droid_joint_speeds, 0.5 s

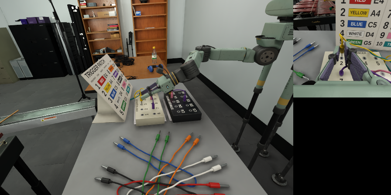R joints 2 92 -89 82 -147 68 76, 887 436 125, 85 25 -47, 29 -96 0, 13. Torso joints 600. Base. Camera 727 1008 447, 22 -84 -49, -97 -22 -6

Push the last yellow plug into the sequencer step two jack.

[0.00, -0.08, -0.05, 0.00, -0.10, -0.03, 0.06, 1.00, 0.000, 0.000, 0.000, 0.000]
